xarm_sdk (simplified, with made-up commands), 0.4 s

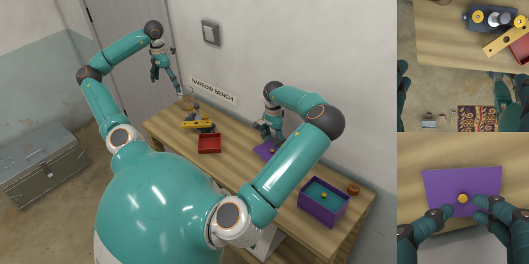R 507 -46 966, 0 0 -100, 30 95 0, 22, tips 0 -20 145, 12 19 146, -12 20 147. L 399 407 1132, 0 1 -100, 0 -100 -1, 126, tips 0 75 145, 12 -74 147, -12 -74 147. Base. Camera -232 -498 1812, 48 57 -67, 68 -72 -13
right.set_servo_cartesian([507.2, -45.6, 966.5, -180.0, -0.2, 162.7])
right.set_gripper_position(152)
right.move_thumb(0.0, -20.1, 145.1)
right.move_index(11.5, 19.3, 146.4)
right.move_middle(-11.5, 19.8, 146.5)
left.set_servo_cartesian([398.7, 406.7, 1131.6, -179.7, -0.1, -0.1])
left.set_gripper_position(850)
left.move_thumb(0.0, 75.1, 145.4)
left.move_index(11.5, -74.1, 146.5)
left.move_middle(-11.5, -74.1, 146.5)
base.move(0.0, 0.0, 0.0)

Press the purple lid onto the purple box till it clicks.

right.set_servo_cartesian([507.4, -46.3, 961.8, -179.8, -0.3, 162.7])
right.set_gripper_position(153)
right.move_thumb(0.0, -20.1, 145.2)
right.move_index(11.5, 19.3, 146.3)
right.move_middle(-11.5, 19.9, 146.5)
left.set_servo_cartesian([398.7, 407.0, 1131.4, -179.7, -0.1, -0.1])
